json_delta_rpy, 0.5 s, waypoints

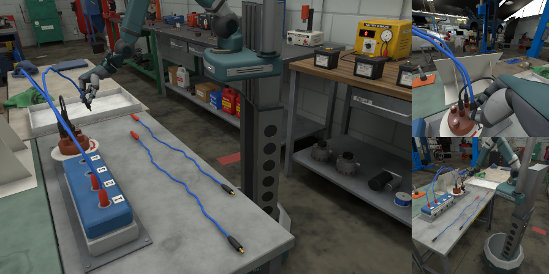R 635 162 1052, 29 56 -78, 89 -46 -1, 4, tips 16 29 124, 18 51 125, 6 45 63. Base. Camera 415 1296 1414, -17 -88 -45, -98 21 -5

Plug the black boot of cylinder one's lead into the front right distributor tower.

{"arm": {"position": {"x": 45.4, "y": 14.1, "z": -15.6}, "rotation": {"roll": 0.1, "pitch": -0.3, "yaw": 0.0}, "grip": 0.00, "thumb": {"thumb_x": 4.9, "thumb_y": 27.5, "thumb_z": -10.8}, "index": {"index_x": 4.4, "index_y": -24.3, "index_z": -12.3}, "middle": {"middle_x": 0.0, "middle_y": 0.0, "middle_z": -0.1}}}
